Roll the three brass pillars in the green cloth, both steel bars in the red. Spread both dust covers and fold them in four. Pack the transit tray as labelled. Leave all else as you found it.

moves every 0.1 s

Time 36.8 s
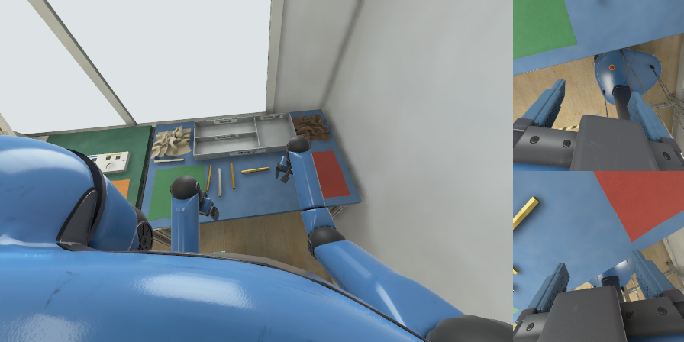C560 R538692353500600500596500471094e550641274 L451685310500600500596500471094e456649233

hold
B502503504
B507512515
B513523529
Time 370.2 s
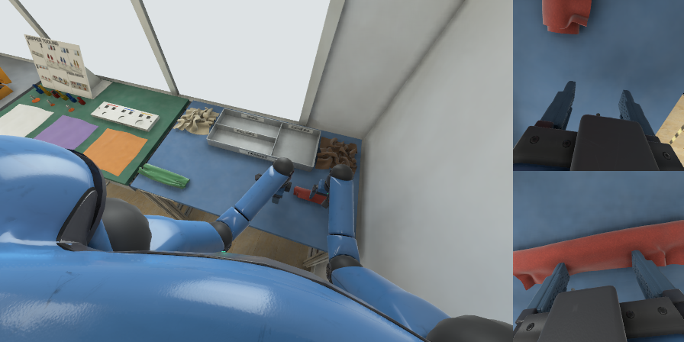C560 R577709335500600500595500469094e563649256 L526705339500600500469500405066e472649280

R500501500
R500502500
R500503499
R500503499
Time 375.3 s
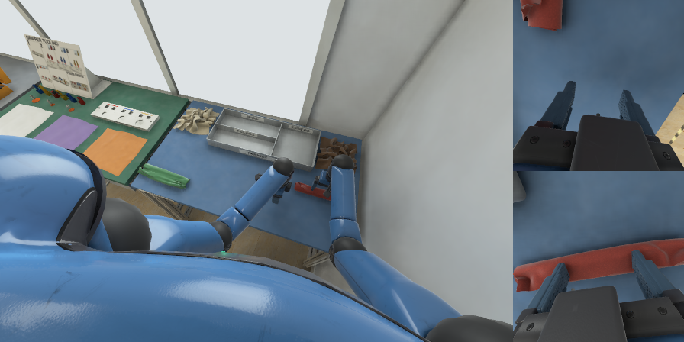C560 R581709346500600500595500469094e565644267 L526705339500600500469500405066e472650280

R501490500500501500493 L501499500500500500497
R503486500500504500500 L502496501
R505484500499506500473 L503493503
R508483501499509500500 L504490505500500500488
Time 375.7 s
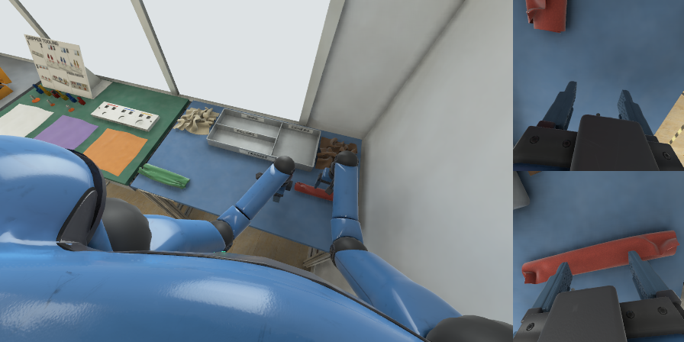C559 R583703346500600500593500463077e566644268 L527703340500600500469500405056e473649281

R510482502500512500465 L506489506500500500477
R511484502500512500500 L506489506
R510486502499510500500 L505490505
R507490501499507500500 L504492504
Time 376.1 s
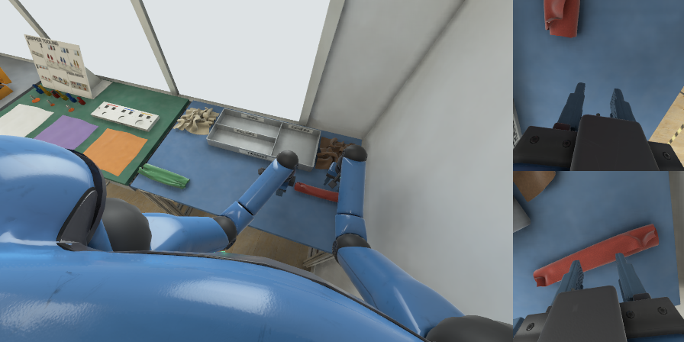C560 R587697347500600499585500448049e567643270 L529699343500600500469500405040e475648283

R504494500500505500500 L503495503
L501498501
R500499500
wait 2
B501501498
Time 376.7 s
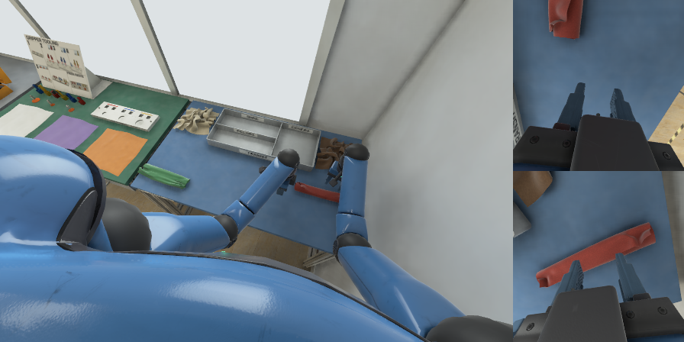C560 R588696347500600499584500445049e568643270 L530698343500600500469500405040e476647284

B506504494
B512507488
B518511482
B524514477
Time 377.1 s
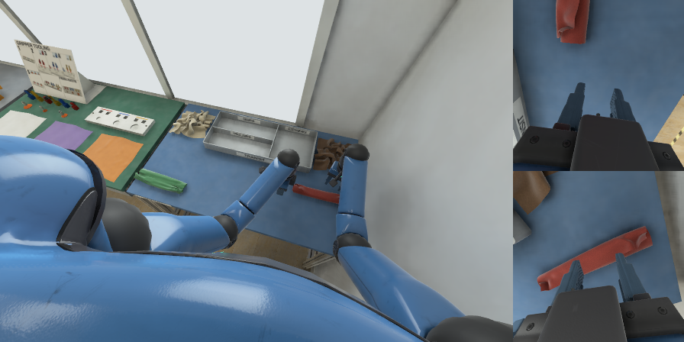C559 R588695348500600500584500445049e568643271 L530698344500600500469500405040e476648285

B528517473
B531518470
B532519468
B532519467
